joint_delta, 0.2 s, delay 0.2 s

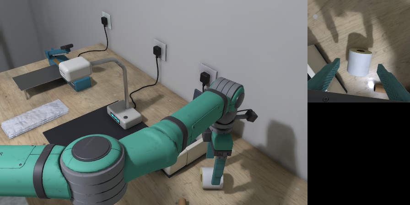R joints 15 93 -96 59 -85 86 -131, 797 157 80, 0 0 -100, -10 -99 0, 94. Camera 559 -417 767, 8 80 -59, 100 -10 0

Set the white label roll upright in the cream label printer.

R498471485494484472498500
